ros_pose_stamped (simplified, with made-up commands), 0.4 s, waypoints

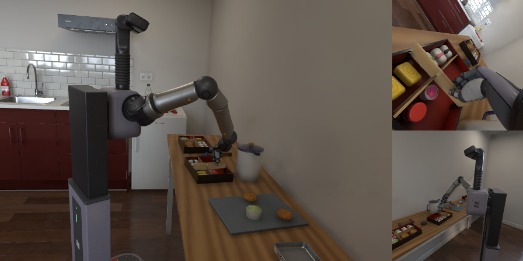R 448 -231 65, 6 6 -100, 36 93 8, 0, tips 12 33 104, 20 45 105, 4 45 105, -8 36 47. Base. Camera -468 -1162 557, 62 75 -25, 78 -62 7
pose: {position: {x: 0.4480, y: -0.2313, z: 0.0651}, orientation: {x: 0.185, y: 0.982, z: 0.034, w: 0.025}}
gripper: {position: 0.0000}
thumb: {thumb_x: 0.0123, thumb_y: 0.0332, thumb_z: 0.1041}
index: {index_x: 0.0199, index_y: 0.0450, index_z: 0.1050}
middle: {middle_x: 0.0045, middle_y: 0.0449, middle_z: 0.1052}
ring: {ring_x: -0.0082, ring_y: 0.0358, ring_z: 0.0471}
base: {forward: 0.0000, left: 0.0000, turn_left: 0.000}

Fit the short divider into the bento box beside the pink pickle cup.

pose: {position: {x: 0.4496, y: -0.2326, z: 0.0651}, orientation: {x: 0.185, y: 0.982, z: 0.034, w: 0.024}}
thumb: {thumb_x: 0.0147, thumb_y: 0.0474, thumb_z: 0.0988}
index: {index_x: 0.0181, index_y: 0.0373, index_z: 0.1019}
middle: {middle_x: 0.0043, middle_y: 0.0383, middle_z: 0.1021}
ring: {ring_x: -0.0082, ring_y: 0.0349, ring_z: 0.0479}
base: {forward: 0.0001, left: 0.0003, turn_left: 0.000}
